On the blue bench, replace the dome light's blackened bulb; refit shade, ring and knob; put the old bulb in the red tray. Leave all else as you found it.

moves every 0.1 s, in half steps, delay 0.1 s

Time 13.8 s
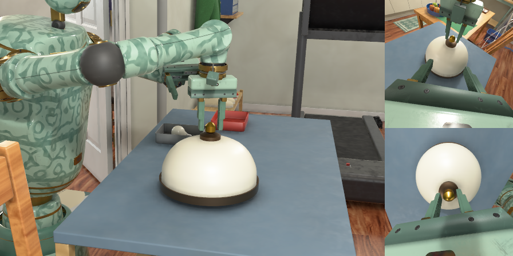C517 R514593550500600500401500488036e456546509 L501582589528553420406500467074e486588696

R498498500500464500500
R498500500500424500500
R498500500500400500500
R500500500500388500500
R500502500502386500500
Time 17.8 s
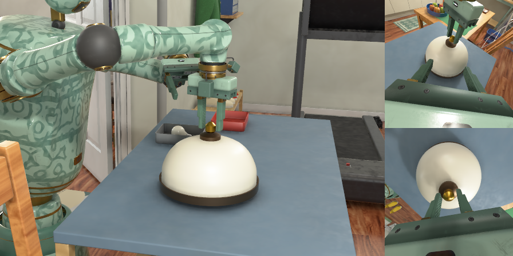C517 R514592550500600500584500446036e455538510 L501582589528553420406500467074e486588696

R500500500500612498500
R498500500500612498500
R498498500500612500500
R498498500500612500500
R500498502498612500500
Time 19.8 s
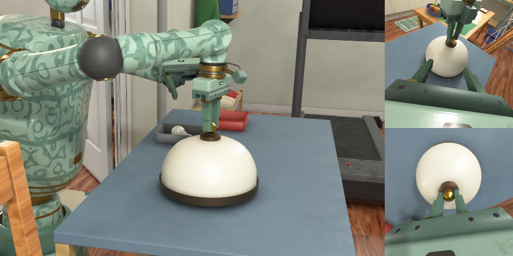C517 R514592550500600500457500410025e456543509 L501582589528553420406500467074e485588696

R500500500500388500500
R500500500502388500500
R500500500502388500500
R500500500500388500500
R500500500500386500500
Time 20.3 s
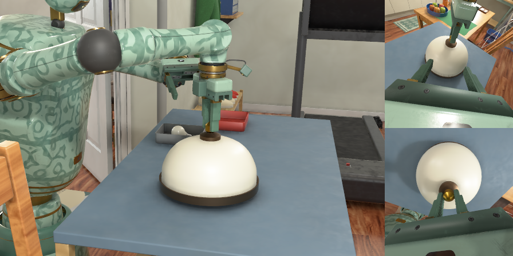C517 R514592550500600500557500418025e455540510 L501582589528553420406500467074e485588696

R500500500500386500500
R500500500500388500500
R500500500500388502500
R500500500500386502500
R500500500500386500500
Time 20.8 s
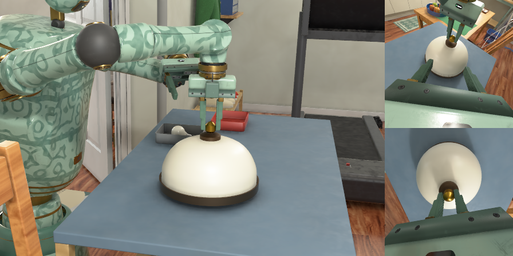C517 R514592550500600500600500508025e454537510 L501582589528553420406500467074e485588696

R500500500500388500500
R500500500500388500500
R500500500500390500500
R500500500500410502500
R500500500500436502500
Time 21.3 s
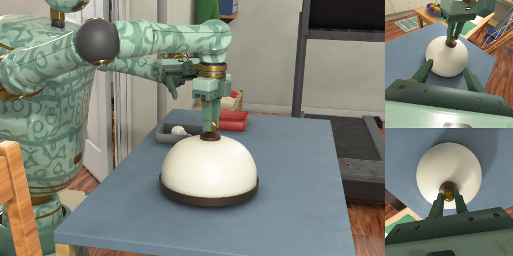C517 R514592550501600500543500590025e454535511 L501582589528553420406500467074e485588696

R500500500500466500500
hold
R500500500500498500500
hold
hold
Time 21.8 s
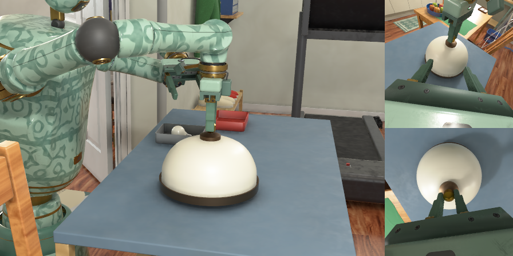C517 R514592551500600500514500599025e454535511 L501582589528553420406500467074e485588696

R500500500500524500511
R500500500500550500500
R498500500500578498500
R498498500500600498500
R498498500500610500500
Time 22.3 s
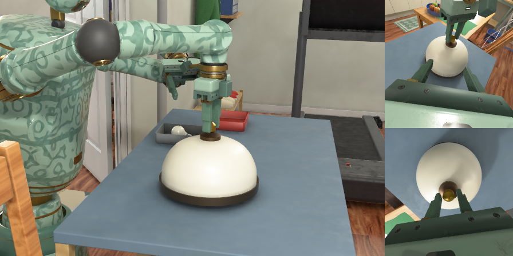C517 R514593550500600500555500584036e454535511 L501582589528553420406500467074e485588696

R498498500500614500500
R500498500500614500500
R498498500500612500500
R498498500500612498500
R498498500498612498500
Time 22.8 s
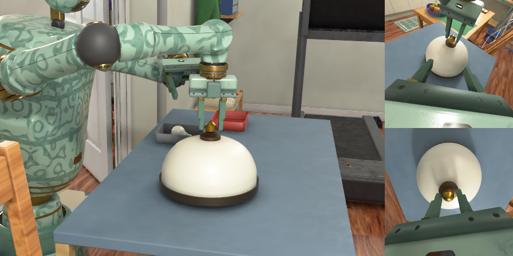C517 R514592550500600500600500495036e454537511 L501582589528553420406500467074e485587696

R500500500498614500500
R500500502500614500500
R498498500500612500500
R498498500500612498500
R498500500500612498500e505520495
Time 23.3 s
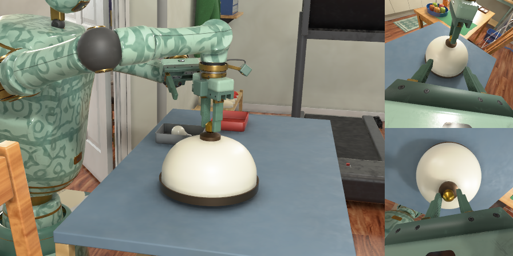C517 R514592550500600500545500411036e455539510 L501582589528553420406500467074e485588696

R498500500500612500500
R500500500500612500500
R500498500498614500500
R498498500498614500500
R498500500500612500500
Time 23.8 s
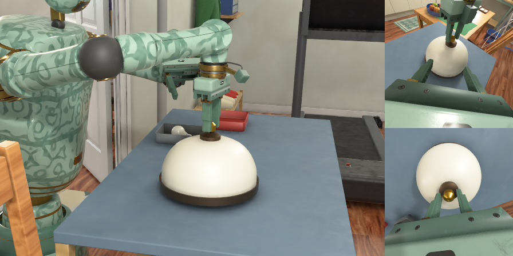C517 R514592550500600500445500416036e456543509 L501582589528553420406500467074e485588696

R498500500500612500500
R498498500500608500500
R498498502500590500500
R498498500498562500485
R498500500498512500500
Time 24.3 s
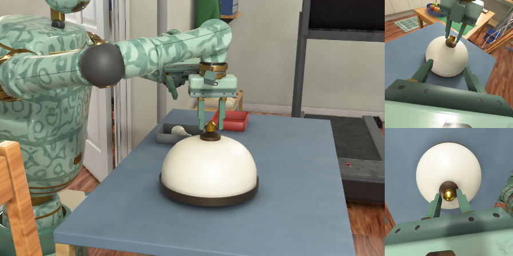C517 R514592550500600500400500494036e456547509 L501582589528553420406500467074e485588696

R500500500500462500500
R500500500502422500500
R500502500502400500500
R500502500500390500495
R500502500500386500500
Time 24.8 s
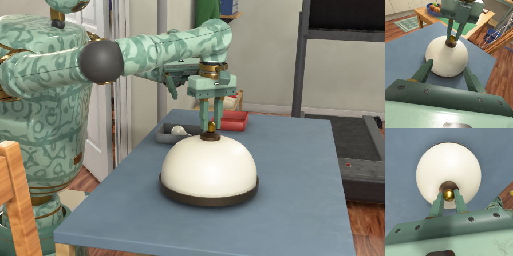C517 R514592550500600500418500443025e456545509 L501582589528553420406500467074e485588696

R500502500500386500500
R500502500500388500500
R500502500502388500500
R500502500502386500500
R500502500500386500500
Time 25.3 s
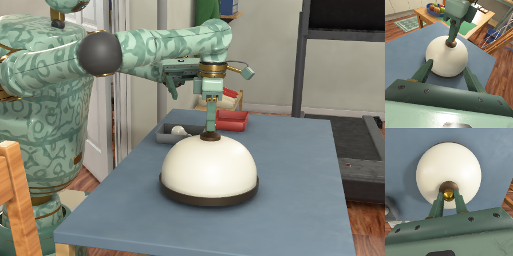C517 R514592550500600500508500400025e455541510 L501582589528553420406500467074e485588696

R500502500500388500500
R500502500500388500500
R500502500500386500500
R500502500502386500500
R500502500502388500500
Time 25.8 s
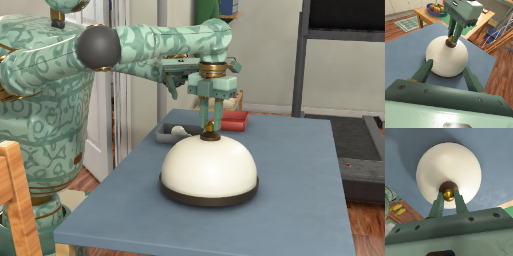C517 R514592550500600500591500458025e455538510 L501582589528553420406500467074e485588696

R500502500500388500500
R500502500500386500500
R500502500500386500500
R500502500500388500500
R500502500500388500500
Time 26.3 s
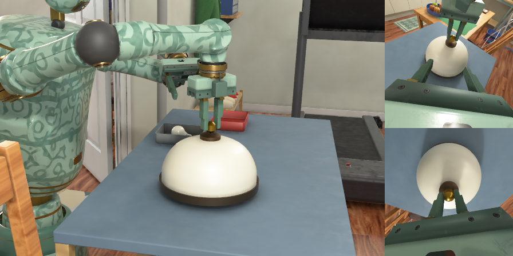C517 R514592550501600500582499557025e454536510 L501582589528553420406500467074e485588696

R500502500500390500500
R500502500500410500500
R500502500500436500500
R500502500500464500500
hold
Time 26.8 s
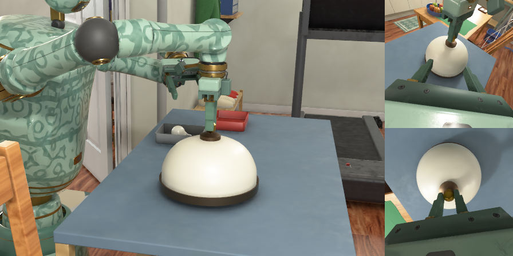C517 R514592551501600500516500599025e454535511 L501582589528553420406500467074e485588696

hold
hold
R500500500500500500500
hold
hold
hold
R500500500500500500500
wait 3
R500500500500526500511
R500502500500552500500
R500502500500580500500
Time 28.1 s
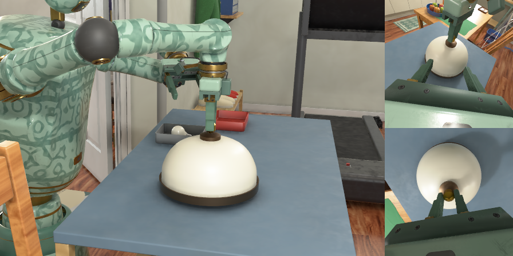C517 R514592551500600500520500598036e454535511 L501582589528553420406500467074e485588696

R498498500498600500500
R498498500500610500500
R498498500500612500500
R498498500500612500500
R498498500500612498500
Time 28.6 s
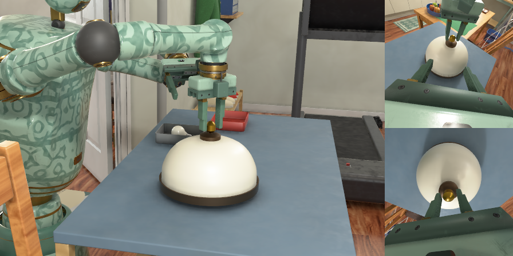C517 R514592550500600500589500545036e454536511 L501582589528553420406500467074e485588696

R498498500500614498500
R498498500500614500500
R500500500500612500500
R500500502500612500500
R498498500498612500500
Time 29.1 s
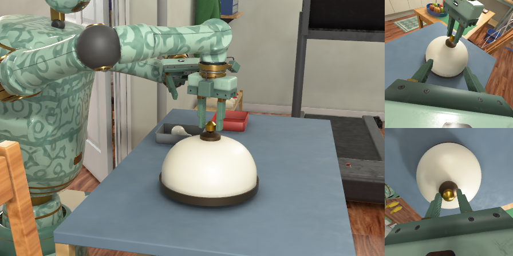C517 R514592550500600500584500445036e454538510 L501582589528553420406500467074e485588696

R498498500498612500500
R498500500500614500500
R500500500500614498500
R498498500500612498500
R498498500500612500500
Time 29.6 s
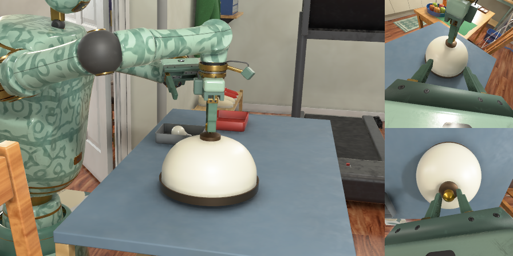C517 R514592550500600500494500400036e455541509 L501582589528553420406500467074e485588696

R498500500500612500500
R500500500498612500500
R498498500498612500500
R498498500500610500500
R498500500500590500500
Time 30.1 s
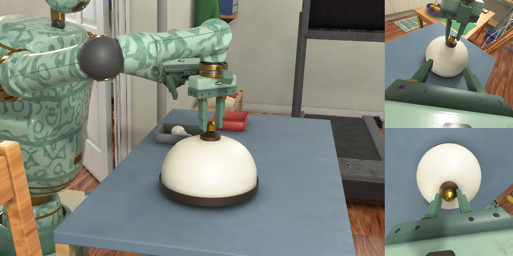C517 R514592550500600500411500454036e456544509 L501582589528553420406500467074e485588696

R500500500500562500485
R500500502500512500500
R500498502500462500500
R500500500500422500500
R500500500500398500496
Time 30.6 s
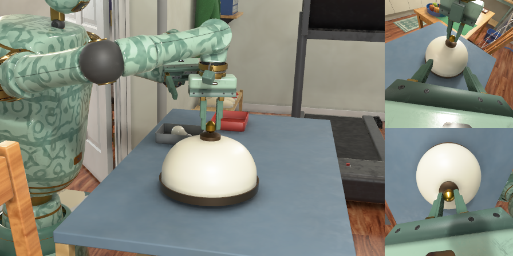C517 R514592550500600500401500486025e456545509 L501582589528553420406500467074e485588696

R500500500500388500500
R500502500502388500500
R500502500500388500500
R500502500500388500500
R500502500500386500500
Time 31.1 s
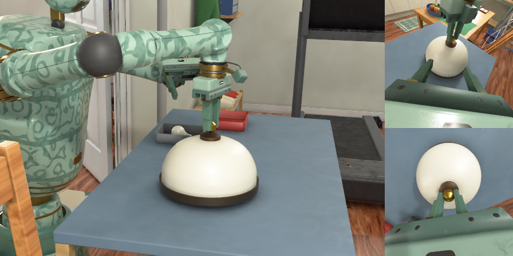C517 R514592550500600500457500409025e455541509 L501582589528553420406500467074e485588696

R500502500500386500500
R500502500500388500500
R500502500500388500500
R500502500500388502500
R500502500500386502500
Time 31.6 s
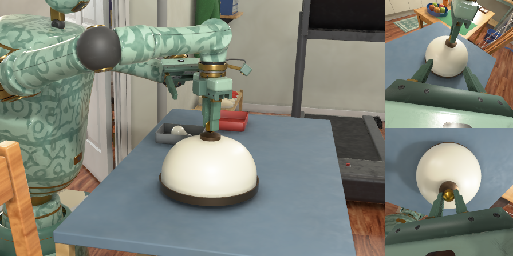C517 R514592550500600499557499418025e455539510 L501582589528553420406500467074e485588696

R500502500502386500500
R500500500502388500500
R500500500500388500500
R500500500500386500500
R500500500500386500500
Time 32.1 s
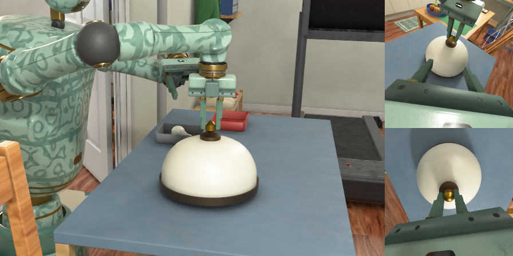C517 R514592551500600500600500508025e454536511 L501582589528553420406500467074e485588696

R500500500500388500500
R500500500500388500500
R500500500500390500500
R500500500500410500500
R500500500500436500500
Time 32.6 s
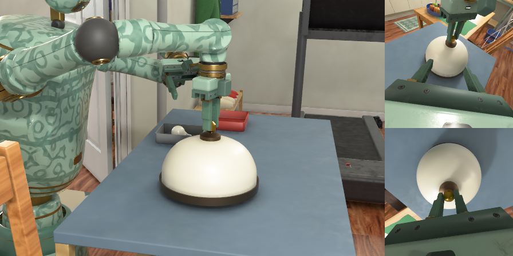C517 R514592551500600500543500590025e454535511 L501582589528553420406500467074e485588696

R500500500500464500500
hold
hold
hold
R502500500500516500511
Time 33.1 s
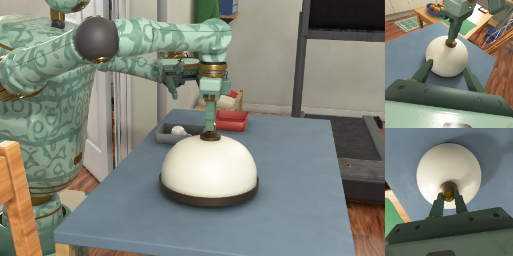C517 R514592551500600500514500599025e454534511 L501582589528553420406500467074e485588696

R502500500500536500500
R500500500500564500500
R498498500500588500500
R498498500500600500500
R498498500498602500500
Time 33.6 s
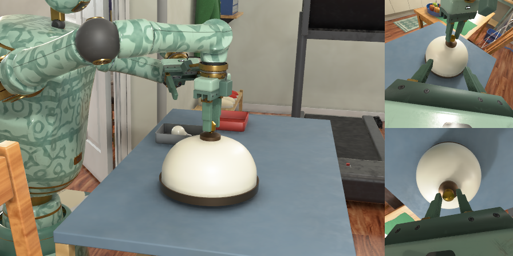C517 R514592551500600500555500584036e454535511 L501582589528553420406500467074e485588696

R498498500498602500500
R498498500500602500500
R498498500500602500500
R500500500500602500500
R500500500500602498500
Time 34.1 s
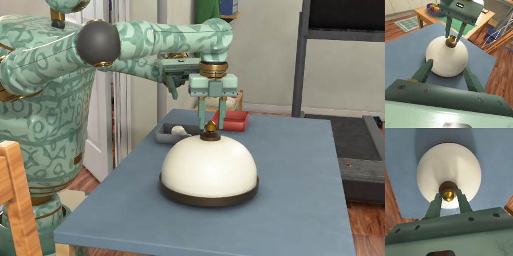C517 R514592550500600500600500504036e454536511 L501582589528553420406500467074e485588696

R498498500500600498500
R498498500500600500500
R498500500498602500500
R498500500498602500500
R498498502500602500500
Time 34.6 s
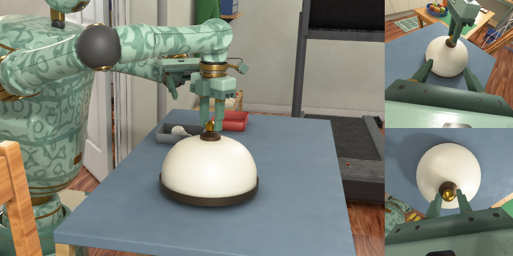C517 R514592550500600500562500421036e455538510 L501582589528553420406500467074e485588696

R500498500500602500500
R500500500500602500500
R498500500498602500500
R498498500498602500500
R498498500498602498500
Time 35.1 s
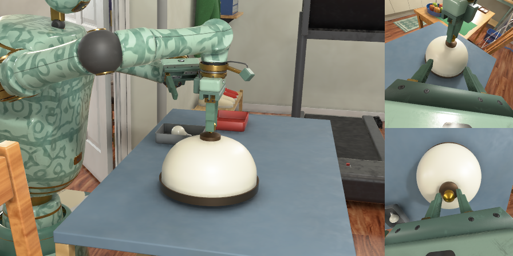C517 R514592550500600500472500404036e455541510 L501582589528553420406500467074e485588696

R498500500500590498485
R498500500500538500500
R500500500500478500500
R500498500500430500500
R500500500500404500500
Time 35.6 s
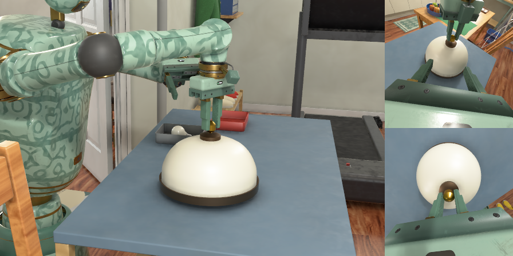C517 R514592550500600500430500428025e455542509 L501582589528553420406500467074e485588696

R500500500500394500500
R500500500500394500500
R500500500500394500500
R500500500500394500500
R500500500500394500500
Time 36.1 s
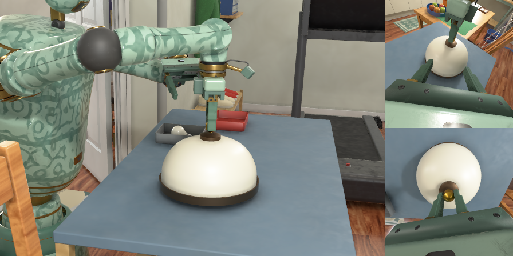C517 R514592550500600500517500401025e455539510 L501582589528553420406500467074e485588696

R500500500500394500500
R500500500500394502500
R500500498500394502500
R500500498502394500500
R500500498502396500500
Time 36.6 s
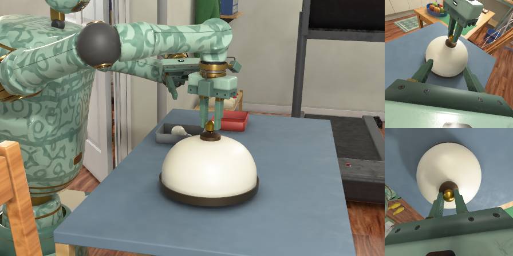C517 R514592551500600499591500460025e454537511 L501582589528553420406500467074e485588696

R500500498500396500500
R502500498500394500500
R502500498500394500500
R500500500500394500500
R502498500500394500500
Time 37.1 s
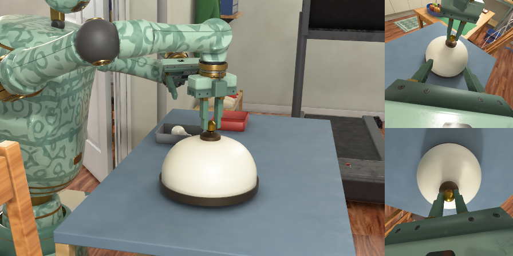C517 R514592551500600500585500553025e454535511 L501582589528553420406500467074e485588696

R502498498500398500500
R502498498500416500500
R502498498500440500500
R502498500500468498500
hold
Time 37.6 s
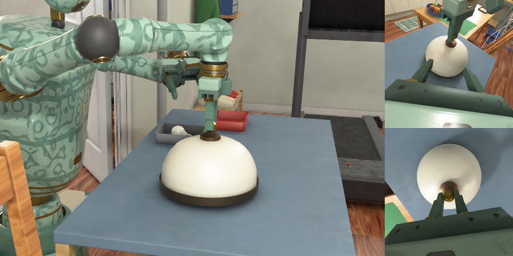C517 R514592550499600500519500598025e454534512 L501582589528553420406500467074e485588696

hold
hold
R502496500
R502494500
R502492500
R502492500
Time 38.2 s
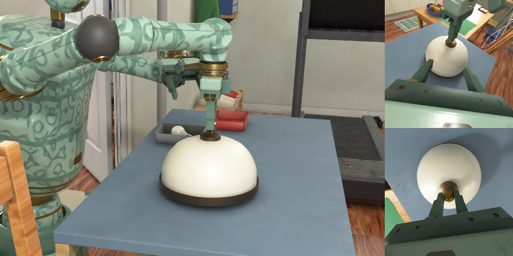C517 R514591551500600500514500599025e454534512 L501582589528553420406500467074e485588696

R500490500
R500490500
hold
hold
hold
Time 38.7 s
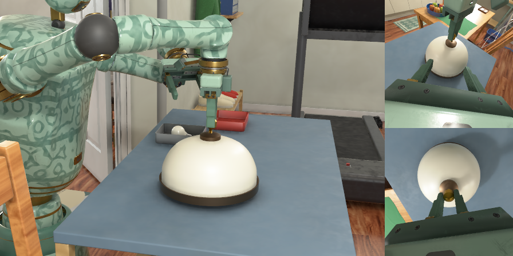C517 R514590550500600500514500599025e453533512 L501582589528553420406500467074e485588696

R495472495500506500500
R488450488500514500500
R473452470500536500500
R460472454500558500500
R453490445500568502500
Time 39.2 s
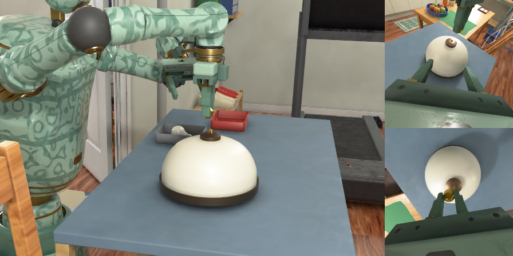C517 R510582546501600500533500594025e450529510 L501582589528553420406500467074e485588696

R452504443500570502500
R452526443498570500500
R453546445498570500500 L499500496
R455566446500566500500 L505502479
R458578450500562500500 L514504459
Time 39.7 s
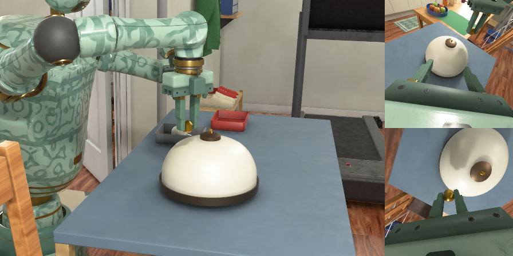C517 R498589531500600500583500555025e438533495 L501582588528553420406500467074e486588696

R460586454500556500500 L520508438
R465588459500552500500 L524508423
R470588464500546500500 L527510415
R473584470500538500500 L527510415
R478576477500528500500 L526510419
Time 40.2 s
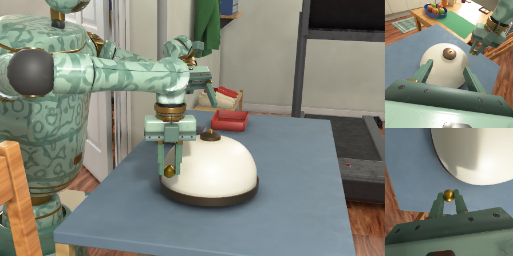C517 R489612519500600500599500510025e428547484 L508585569528553420406500467074e489588680

R485568484500520500500 L523508427
R491558491500512500500 L519506442
R495544497500506500500 L514504459
R498522500 L505502481
R498506500
